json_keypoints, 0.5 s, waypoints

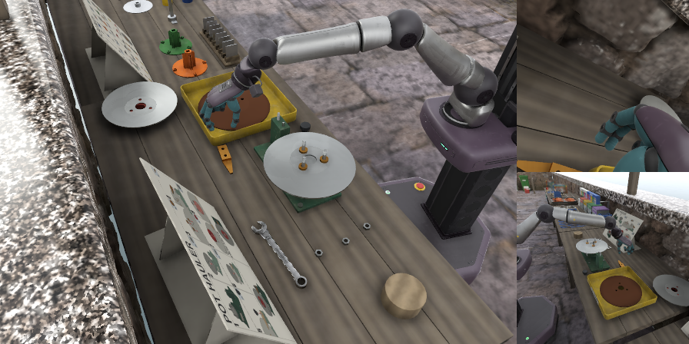R 808 -41 904, 0 1 -100, 99 -12 0, 46, tips 15 17 124, 24 77 125, 6 77 125, -10 40 66, -21 39 60. Base. Camera 916 858 1674, -16 -66 -73, -98 22 1
{"arm": {"points": [807.8, -41.7, 1024.0, 775.6, -36.6, 903.9, 840.8, -44.7, 904.1], "thumb": [15.2, 16.6, 124.5], "index": [23.7, 77.4, 125.4], "middle": [5.9, 77.4, 125.2], "ring": [-9.8, 40.2, 66.1], "little": [-21.0, 38.8, 59.7]}, "base": [0.0, 0.0, 0.000]}

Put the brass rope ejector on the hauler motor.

{"arm": {"points": [810.9, -38.6, 913.7, 778.2, -42.6, 793.7, 844.0, -35.7, 793.7], "thumb": [15.2, 16.0, 124.4], "index": [23.6, 77.6, 125.5], "middle": [6.4, 77.4, 125.2], "ring": [-9.9, 40.1, 66.5], "little": [-20.7, 38.8, 59.7]}}
